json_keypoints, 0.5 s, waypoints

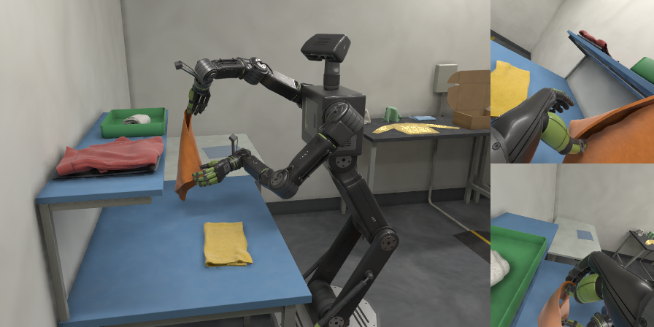R 586 -55 1243, 38 -13 -92, -22 -97 5, 1, tips 14 38 125, 21 55 126, 4 54 125, -12 49 122, -27 51 109. L 574 23 1009, 98 -9 -17, -9 -100 0, 70, tips 15 -4 124, 21 -89 126, 4 -89 125, -13 -89 122, -28 -90 109. Base. Camera 624 1635 1574, -14 -94 -31, -99 16 -1
{"right": {"points": [540.5, -39.3, 1352.4, 588.4, -44.4, 1242.0, 583.7, -65.2, 1243.0], "thumb": [14.1, 38.4, 124.6], "index": [21.0, 55.2, 125.5], "middle": [3.8, 54.4, 125.4], "ring": [-12.2, 49.1, 121.9], "little": [-27.2, 51.0, 109.5]}, "left": {"points": [456.2, 33.9, 1030.0, 569.8, -21.6, 1009.0, 577.9, 68.2, 1009.1], "thumb": [15.4, -4.2, 124.1], "index": [21.3, -89.4, 125.6], "middle": [4.3, -89.4, 125.3], "ring": [-13.0, -89.4, 121.6], "little": [-27.5, -90.3, 108.8]}, "base": [0.0, 0.0, 0.000]}

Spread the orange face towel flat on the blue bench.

{"right": {"points": [540.4, -39.2, 1352.6, 588.1, -44.9, 1242.2, 583.7, -64.4, 1243.2], "thumb": [15.2, 40.3, 124.2], "index": [20.9, 53.8, 125.1], "middle": [3.8, 54.2, 125.4], "little": [-27.1, 51.0, 109.5]}, "left": {"points": [456.1, 33.8, 1030.0, 569.8, -21.7, 1009.0, 577.8, 68.3, 1009.1], "thumb": [15.2, -4.3, 124.1], "index": [21.3, -89.1, 125.6], "middle": [4.3, -90.0, 125.3], "ring": [-13.0, -89.6, 121.6], "little": [-27.7, -91.6, 108.7]}, "base": [-0.2, 0.0, 0.000]}
